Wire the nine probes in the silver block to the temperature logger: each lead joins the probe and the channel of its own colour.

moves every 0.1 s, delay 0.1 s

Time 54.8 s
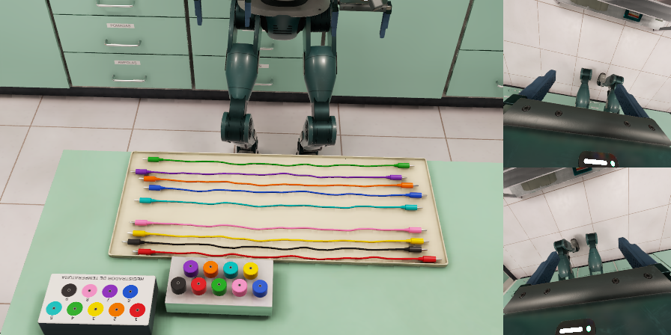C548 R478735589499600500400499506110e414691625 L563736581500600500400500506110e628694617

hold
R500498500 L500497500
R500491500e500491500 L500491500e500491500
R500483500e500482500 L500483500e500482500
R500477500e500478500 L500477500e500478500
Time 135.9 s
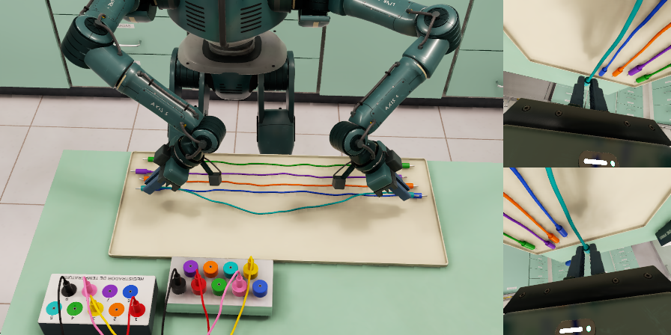C548 R438764478436577499495494400012e414687508 L581764474564577495503505600012e595693526

R495466481492504484500e469479514 L474467492494497517500e504486508
R495467481492504484500e470482515 L474467491495497517500
R495467481492504483500e471486515 L474467491495496517500
R494468480492505484500 L473468490494496517500
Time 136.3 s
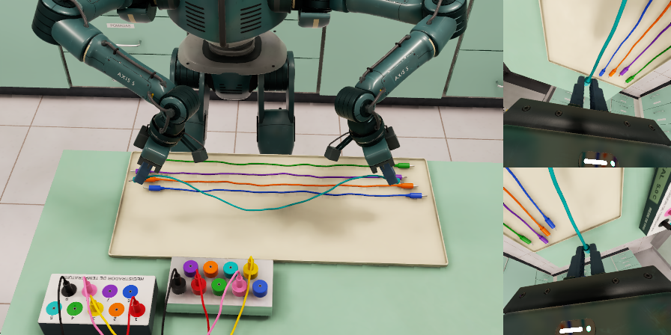C548 R436748470457590492487484402012e400678514 L569748471542590490495513599012e597687530

R492469479491505484500 L473470489494496517500
R490471478491506484500 L472472488494495516500
R488474477492507484500 L470474486494495516500
R486477476492507485500 L468477484494494515500
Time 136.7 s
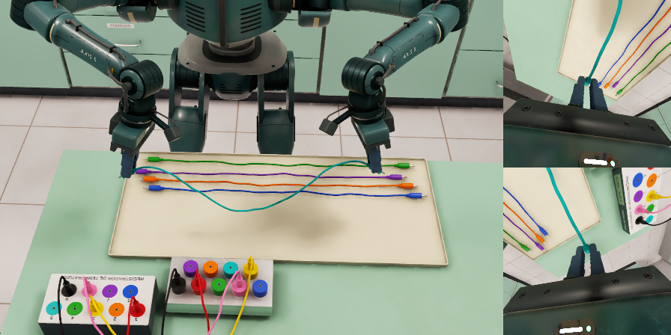C548 R433735461479596482474477406012e389675520 L557734466519597484484519597012e597684531

R483479475492508486500 L467480481495493515500
R481482474492510486500 L465482479495493515500
R480485472492511486500e487504508 L463484477494492515500e487495488
R478487472493511486500e489504506 L461486476494491515500e484496487
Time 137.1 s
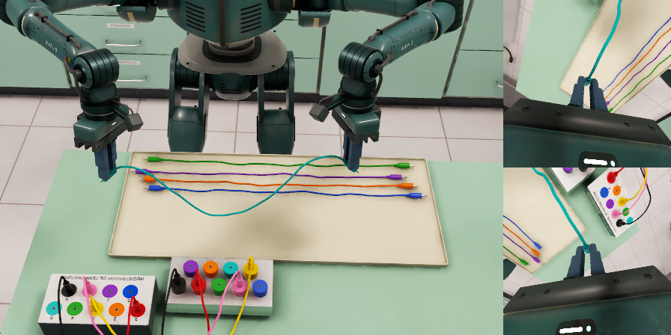C548 R425725450498596472457474414012e381677524 L543725458499597477470522593012e593682527

R475488471493511487500e491507505 L460489474494490514500e483498485
R473492470493512487500e492509503 L460493472495490514500e480500484
R472494470493513487500 L460495471495490513500
R471495470493513488500 L460496471495489513500
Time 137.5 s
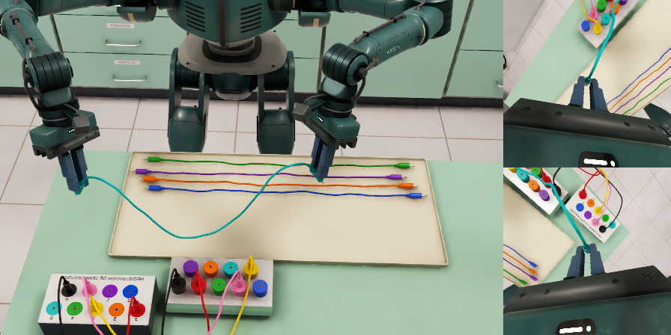C548 R415720437511591461438476426012e377680526 L525720447482593468452520586012e585681520

R470496469494513488500 L460497471495489513500
R470497469494513488500 L460497470495489513500
R473499470494514489500 L461498472496488512500e473502485
R476502472494515489500 L462500475496488512500e475501488
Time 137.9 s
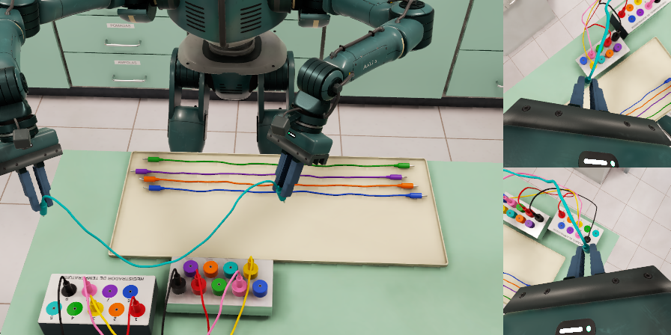C548 R401719424519584450420483442012e377685524 L507718434470586458435514575012e574683512

R483507474495515489500 L467505481495488511500
R491513476496516491500 L472511487496487509500
R504523480497517493500 L479518497497486508500
R514530484497517494500 L485524505498486507500
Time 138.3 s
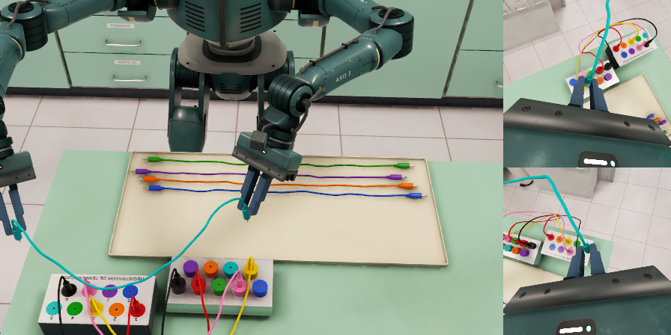C548 R394722413519577440407494463012e381689520 L492720425466578447421506561012e564684507

R517529489498514496500e506506495 L490523509499489505500
R515522494499511497500 L493518508500492503500
R508512497500506498500 L497510505500495502500
hold
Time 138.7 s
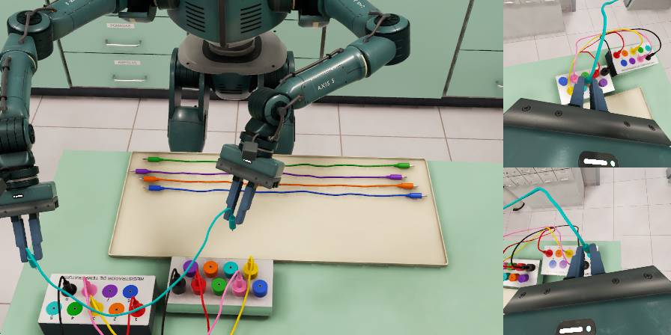C548 R400733407510574434401499484012e384692518 L487730428469574440411500546012e564687507

hold
R500499501
hold
hold
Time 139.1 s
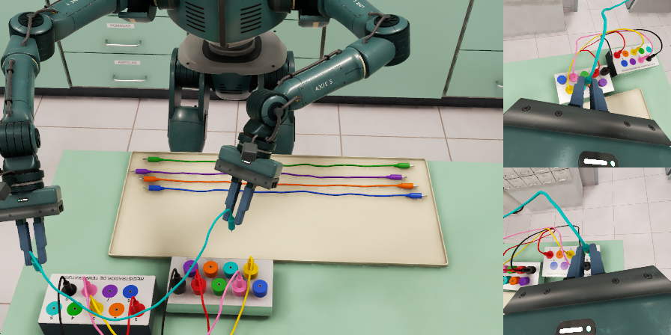C548 R400734407510574434401500485012e384693518 L487730428470574440411500545012e564687507

hold
hold
hold
hold
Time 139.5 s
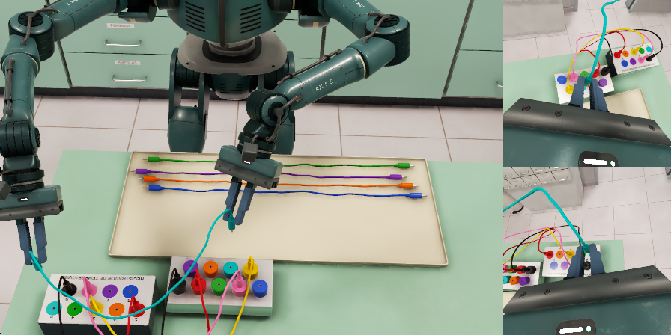C548 R400734407510574434401500485012e384693518 L487730428470574440411500545012e564687507

hold
hold
R501510499 L499510499e498500499
R501521497500501501500 L499521498
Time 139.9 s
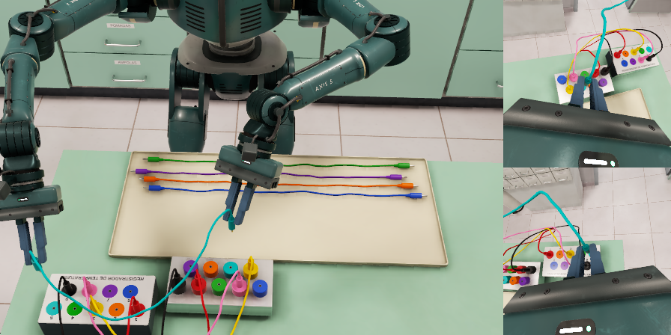C548 R400734407510574434401500485012e384693518 L487730428470574440411500545012e564687507

R501532495 L498531497
R501539495 L498538496
R501542495 L498541495
R500540495 L498540496e493518496
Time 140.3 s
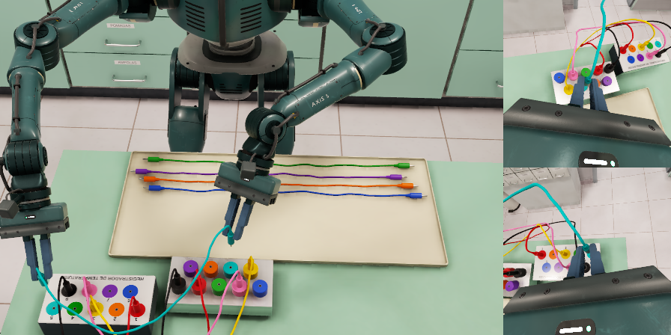C548 R401747406509575434401499486012e386699516 L486743427470574440411500545012e562692505

R500528497 L499529498
R500516499499500500500 L499517500
R500508500 L500509500
R500506500 L500506500
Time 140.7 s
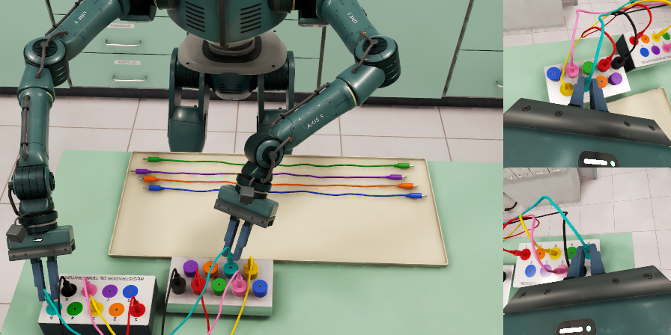C548 R401760404509574434401499486012e390707514 L486756426470574440411500545012e560698504

R500506500 L500504500
R500506500 L500505500
L500504500
hold
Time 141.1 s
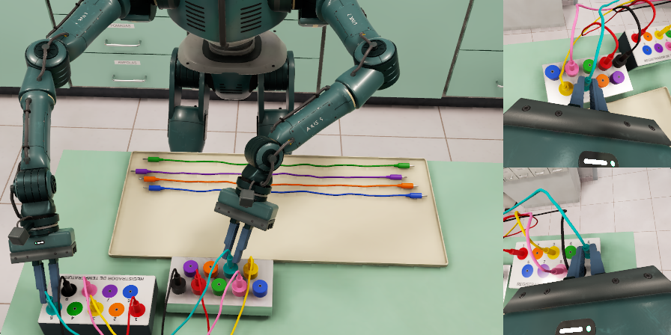C548 R401762404509574433401499486012e390708514 L486758426470574440411500545012e560700504

hold
hold
R500508500501500500500 L500507500
R500513501502500500500 L500512500502500499500
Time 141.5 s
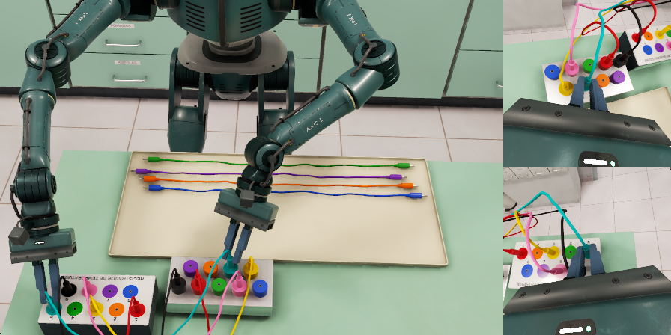C548 R401762404509574433401499486012e390708514 L486758426470574439410500545012e560700504

R499515501 L501514501
R499518502503500501500 L501517501
R499519502 L501517502503500499500
R499519502 L501518502
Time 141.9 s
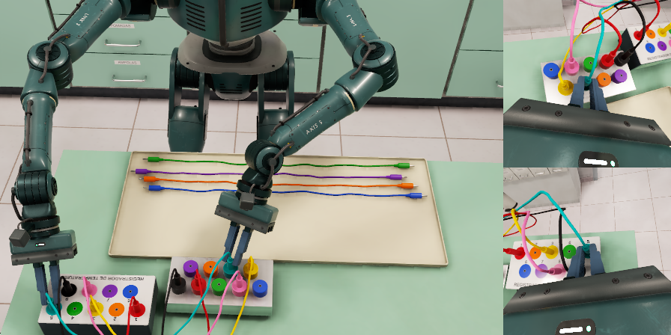C548 R401764404509573433401499486012e391710514 L486760426469573439410500545012e560701504

R499518502
R499517502
R499512501 L501512501
R499506501503500500500 L500506500503500498500
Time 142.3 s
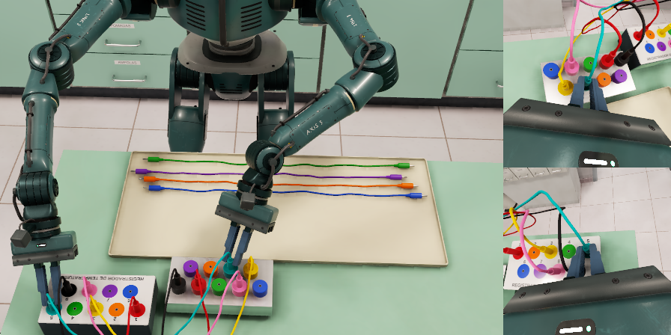C548 R401764404509573432401499486012e391710514 L486760426469573439410500545012e560702504

R499502500e500496500 L500501500502500499500
R500499500e502494498 L500498499
R500498500 L500497499
R500498500500500500500
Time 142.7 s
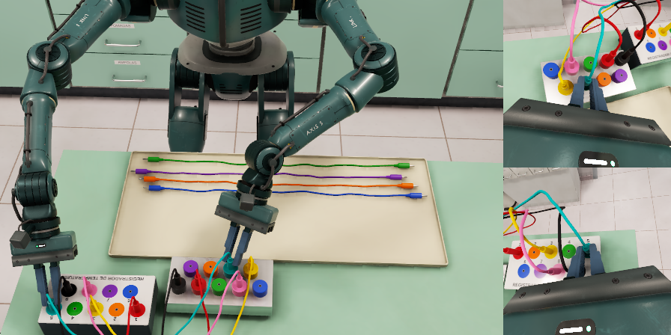C548 R401764404509574434401499486012e391709514 L486760426470574440411499545012e560701504

L500497500499500500500
hold
hold
R500500500 L500499500
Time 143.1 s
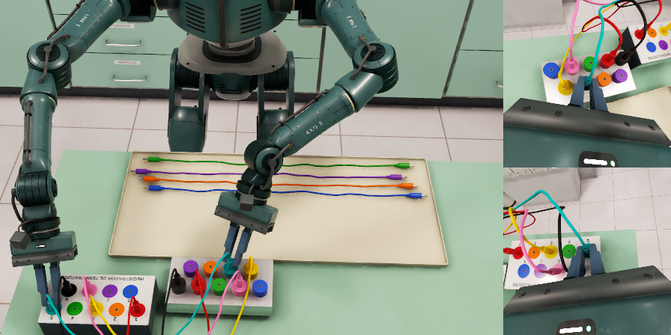C548 R401764404509575434401499486012e391708514 L486760426470575441411500545012e560701504

R500502500499500500510 L500501500499500500510e499497500
R500502500500500500506 L500501500499500500506
hold
L500502500
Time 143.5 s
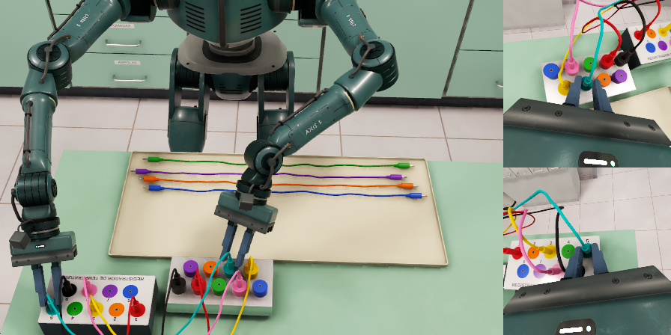C548 R401764404509575434401499486018e391709514 L485760426470574440411500545018e559700504

R499499501500500501500 L501500501
R498491509501498502500 L504492508502501498500
R497481518503497504500 L508482516503502496500
R496471528505495506500 L513471525504504494500
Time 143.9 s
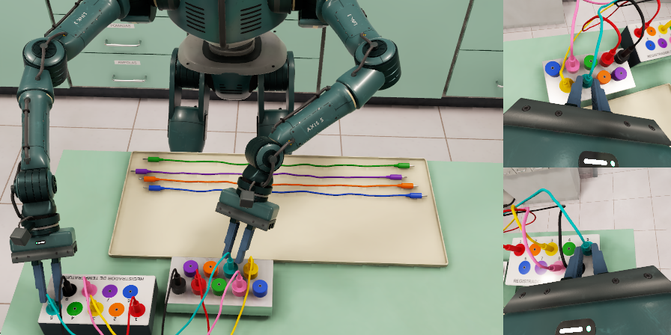C548 R400762407509576435401497484018e388707515 L487758428471576441411501546018e560699504

R497466535507493507500 L518466532505506492500
R501470538509492509500e478469518 L524470532506507489500
R507479538510490512505e487472513 L528478530508508487505
R513489534511489512500 L531489525509508487500
